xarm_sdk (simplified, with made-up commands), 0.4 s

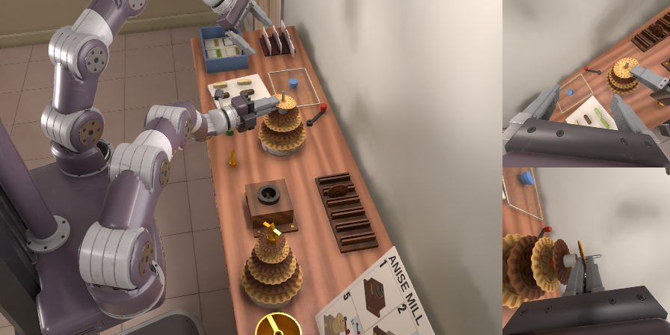R 583 235 169, 100 3 -2, 2 0 100, 8. L 605 379 298, 58 -27 -77, -76 -52 -39, 94. Base. Camera 96 -701 1035, 27 63 -73, 90 -43 -3
right.set_servo_cartesian([583.5, 235.2, 168.6, 91.3, 0.1, 91.5])
right.set_gripper_position(71)
left.set_servo_cartesian([605.1, 378.5, 298.5, -152.8, -30.4, -70.1])
left.set_gripper_position(850)
base.move(0.0, 0.0, 0.0)

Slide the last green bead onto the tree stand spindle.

right.set_servo_cartesian([583.6, 235.0, 154.2, 91.8, 0.1, 91.5])
right.set_gripper_position(116)
left.set_servo_cartesian([605.0, 378.4, 298.6, -152.8, -30.4, -70.1])
